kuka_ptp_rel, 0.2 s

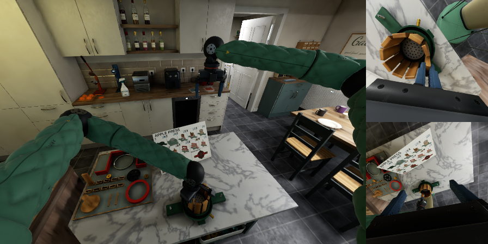R joints 108 46 -92 104 -76 97 -122, 760 -208 571, 0 0 -100, 0 -100 0, 110. L joints 86 17 -113 127 71 -73 -23, 444 -83 173, 0 0 -100, -68 74 0, 9. Torso joints 905. Base. Camera 155 -12 822, 82 -8 -56, -10 -99 0

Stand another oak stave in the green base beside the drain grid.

L: PTP_REL {A1 -1.05, A2 0.12, A3 -0.58, A4 -0.51, A5 -1.36, A6 0.68, A7 0.36}
L: GRIP(0.0)
